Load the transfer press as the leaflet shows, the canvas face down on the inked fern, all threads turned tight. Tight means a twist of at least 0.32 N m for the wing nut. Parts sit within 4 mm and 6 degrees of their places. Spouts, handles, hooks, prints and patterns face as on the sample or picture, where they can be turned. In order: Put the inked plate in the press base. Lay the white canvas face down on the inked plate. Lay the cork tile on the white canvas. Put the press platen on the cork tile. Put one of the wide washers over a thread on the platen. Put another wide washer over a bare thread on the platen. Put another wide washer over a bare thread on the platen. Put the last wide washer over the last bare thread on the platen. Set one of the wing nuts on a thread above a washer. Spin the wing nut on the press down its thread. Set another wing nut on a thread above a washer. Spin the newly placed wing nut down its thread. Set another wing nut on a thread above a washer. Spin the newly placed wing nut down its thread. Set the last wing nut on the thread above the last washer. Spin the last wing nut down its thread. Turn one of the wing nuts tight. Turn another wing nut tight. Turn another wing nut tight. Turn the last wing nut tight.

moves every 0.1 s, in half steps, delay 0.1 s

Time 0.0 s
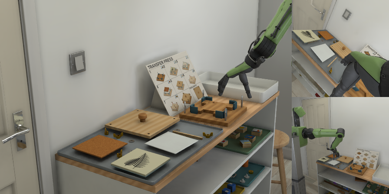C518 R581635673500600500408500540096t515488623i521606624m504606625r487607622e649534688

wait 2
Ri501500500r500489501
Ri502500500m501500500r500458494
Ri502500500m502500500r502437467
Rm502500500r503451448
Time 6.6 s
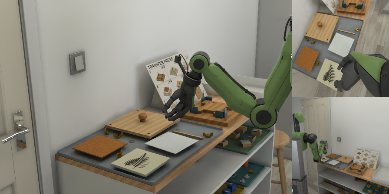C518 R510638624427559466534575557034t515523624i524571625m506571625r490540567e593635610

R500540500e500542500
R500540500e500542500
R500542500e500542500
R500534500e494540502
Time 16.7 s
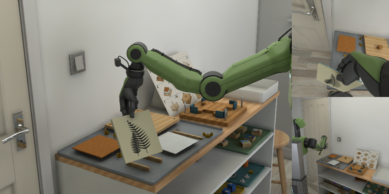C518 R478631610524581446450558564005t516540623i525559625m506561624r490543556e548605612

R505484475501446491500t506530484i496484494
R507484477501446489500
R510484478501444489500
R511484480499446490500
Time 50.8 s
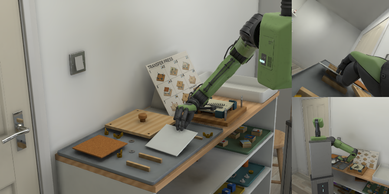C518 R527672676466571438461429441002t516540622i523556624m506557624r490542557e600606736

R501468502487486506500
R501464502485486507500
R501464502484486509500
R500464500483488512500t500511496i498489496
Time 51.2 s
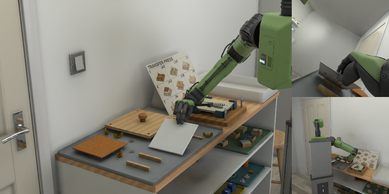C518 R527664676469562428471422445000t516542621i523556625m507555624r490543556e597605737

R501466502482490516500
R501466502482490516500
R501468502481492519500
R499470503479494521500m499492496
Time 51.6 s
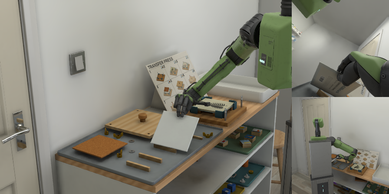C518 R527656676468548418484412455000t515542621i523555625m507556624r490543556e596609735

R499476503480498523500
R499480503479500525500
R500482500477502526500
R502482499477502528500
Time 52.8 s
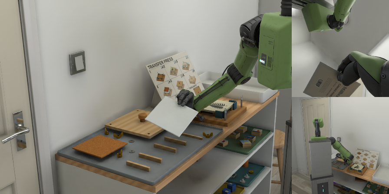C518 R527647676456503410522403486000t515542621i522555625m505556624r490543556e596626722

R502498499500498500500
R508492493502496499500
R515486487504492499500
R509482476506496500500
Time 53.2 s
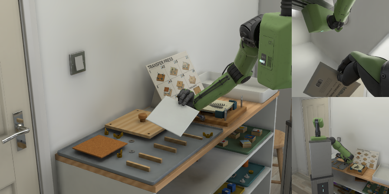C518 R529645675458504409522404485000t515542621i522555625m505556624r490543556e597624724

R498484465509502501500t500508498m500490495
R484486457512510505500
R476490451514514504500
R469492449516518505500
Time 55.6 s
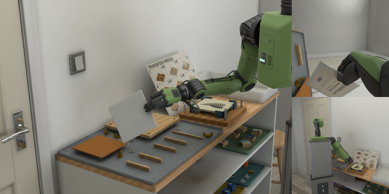C518 R492640651410543508473459413000t515541622i522554624m506555625r490543556e599633714

R490494514525520492500
R493496517525520492500
R496496516524518490500
R498496515524518488500
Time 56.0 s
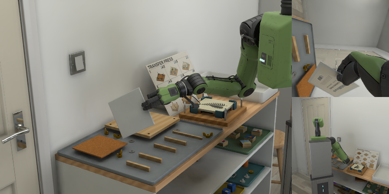C518 R491639655415546525461475411000t515541622i522554624m506555625r490543556e597638708

R501496516524516488500t499510497i499489496m499489494
R502496514523514487500
R504496513524514484500
R505496511524512482500t500513495e470532451
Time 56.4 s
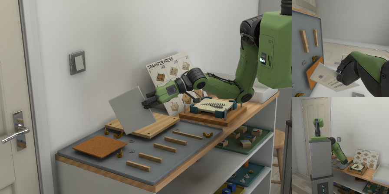C518 R492639659423548542450495414000t514539623i524552624m506554624r490543556e593643700

R507494508522510483500e466528452
R509494508521508481500
R510492505521506479500
R511492503520502477500
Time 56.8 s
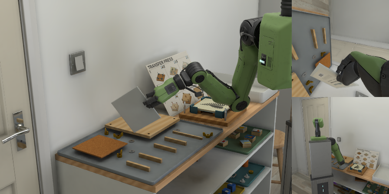C518 R494638660433551554446516417000t514539623i524552624m506554624r490543556e585648690

R512492498520500475500
R510488493518496476500
R509486487516494476500
R505484484516490476500
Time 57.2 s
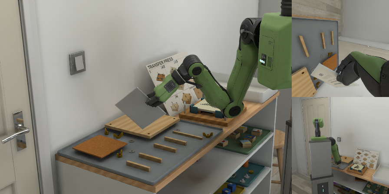C518 R496636659441554559453536420000t514539623i524552624m506554624r490543556e576649678

R500484481514488479500
R491484478511486482500t501515495
R483486478509486482500
R477488480507490487500
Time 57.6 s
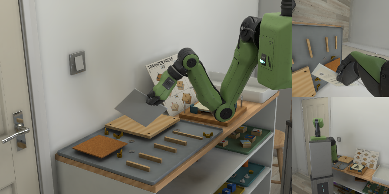C518 R495633655443557559467549419000t514539624i524552624m506554624r490543556e565648667

R474492485502494493500
R484498490
hold
hold
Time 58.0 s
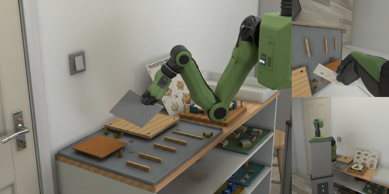C518 R492632652443559558471551419000t514539624i524552624m506554624r490543556e561646663

R500498500
B500500501
B500500507
B500500519
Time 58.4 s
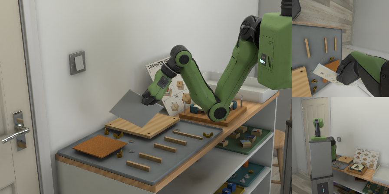C518 R491632652443559557471551419000t514539624i524552624m506554624r490543556e560646663

B500500533
B500500545
R499500498 B500500555
R499500498 B500500564
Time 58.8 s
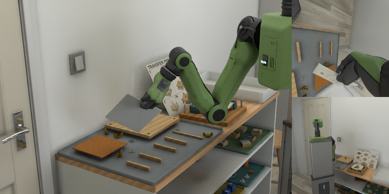C518 R489632635436559550481551416000t514539624i524552624m506554624r490543556e556646655

R501500497500498500500 B500500571
B500500576
Rt502516494i497490496 B500500578
B500500577
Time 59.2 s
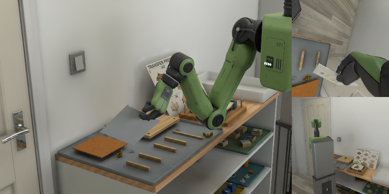C518 R490632605427559534500551414000t514539624i523552624m506554624r490543556e551646639

B500500574
B500500569
B500500561
B500500552
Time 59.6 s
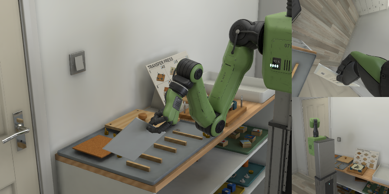C518 R497632577421559519518551416000t514539624i522552625m506554624r490543556e550646623

B500500540
R499498503 B500500528
B500500514
R499500503500500500500 B504500504
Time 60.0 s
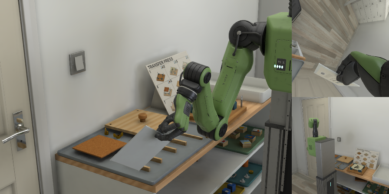C518 R501632566420559512525551418000t514539624i522552625m506554624r490543556e550646616

R499500503 B513500499
B527500499
B539500499
B550500500
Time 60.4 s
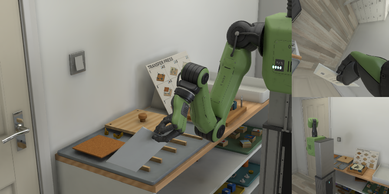C518 R496631559420558512525551418000t514539624i522552625m506554624r490543556e544646609

B558500500
R500500500500500500500 B563500500
B565500500
B564500500
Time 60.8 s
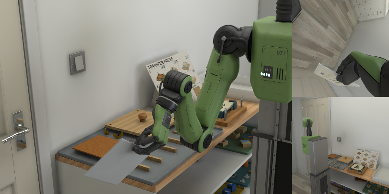C518 R480632538420559512525551418000t514539624i522552625m506554624r490543556e529646588

B559500500
B552500500
B542500500
B530500500
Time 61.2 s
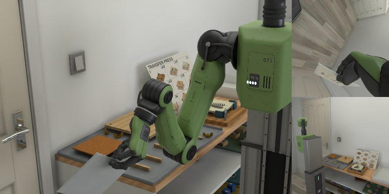C518 R465632518420559512525551418000t514539624i522552625m506554624r490543556e515646570

B517500500
B506500499
B500500496
B499500490
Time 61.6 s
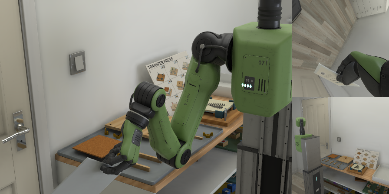C518 R464632516420559512525551418000t514539624i522552625m506554624r490543556e513646567

B499500484
B500500478
R498500501 B500500473
B500500467
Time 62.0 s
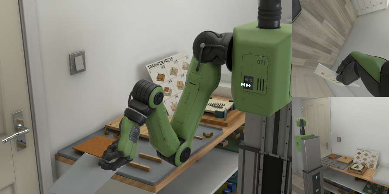C518 R461632524421559517520551416000t514539624i522552625m506554624r490543556e512646571

B500500462
B500500457
B500500453
B500500448
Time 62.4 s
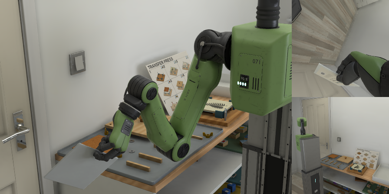C518 R456632540423559527509551415000t514539624i522552625m506554624r490543556e513646581

B500500443
B500500439
R501500502t501517493m500491495 B500500435
B500500432
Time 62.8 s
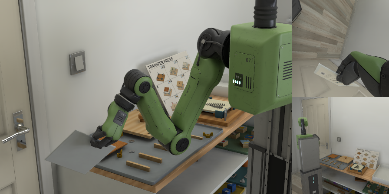C518 R452632564429559540494551414000t514539624i522552625m506554624r490543556e515646594

B500500428
R501498502 B500500425
R501498502500502500500 B500500421
B500500419
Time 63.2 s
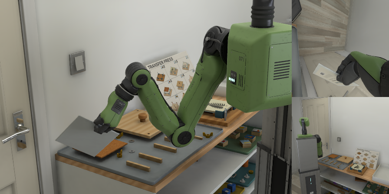C518 R454632599442559556472551419000t514539624i522552625m507554624r490543556e521646610

B500500417
B500500416
B500500414
B500500413
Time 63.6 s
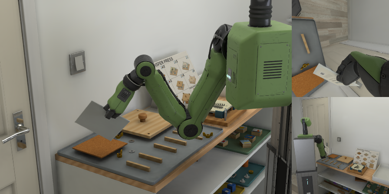C518 R463632628456559568455551426000t514539624i522552625m507554624r490543556e532646625

B500500412
B500500411
B500500411
B500500411
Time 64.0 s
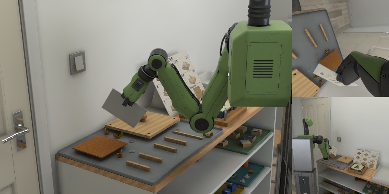C518 R481632658475559577438551441000t514539623i522552625m507554624r490543556e547646638

B500500412
B500500413
B500500415
B500500417
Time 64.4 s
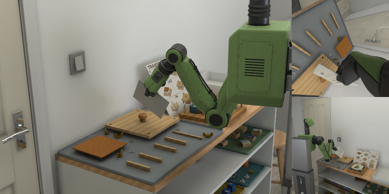C518 R506632683495559581425551458000t514539623i522552625m507554624r490543556e565646646

B500500419
B500500421
B500500424
B500500428
